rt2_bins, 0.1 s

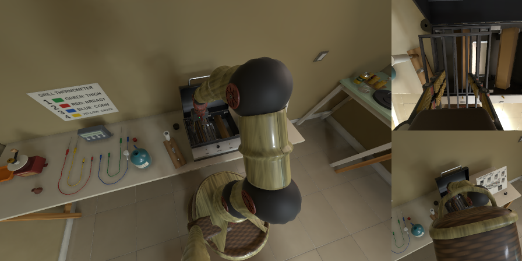R 492 1 218, 0 1 -100, -5 -100 -1, 60. Base. Camera 44 170 949, 50 -17 -85, -31 -95 0

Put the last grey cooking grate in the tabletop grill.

0 129 106 128 128 128 128 158 128 128 128
